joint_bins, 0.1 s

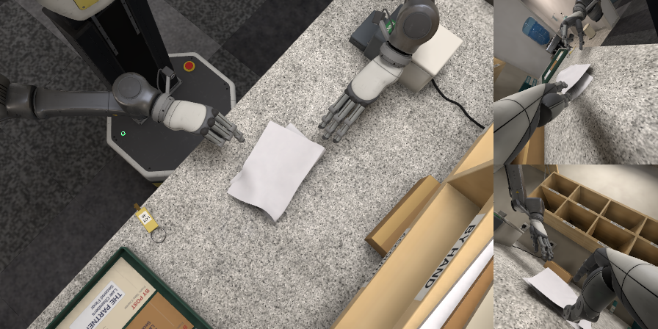R joints -20 22 -44 114 -86 -26 90, 417 -57 79, 71 21 -67, 65 19 74, 32, tips 13 15 134, 17 80 136, 6 47 80, -11 43 72. L joints 67 60 -105 87 -28 27 62, 591 195 58, 25 -8 -96, 18 98 -4, 39, tips 30 -105 101, 29 -155 104, 5 -165 110, -19 -156 105. Torso joints 850. Camera 623 -233 953, -15 17 -97, 75 66 -1

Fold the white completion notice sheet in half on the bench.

128 128 128 127 126 128 131 56 128 130 128 128 127 128 128 128 128 128 128 128 128 128 128 128 128 128 128 96 128 128 128 128 128 128 128 128 128 128 128 128 128
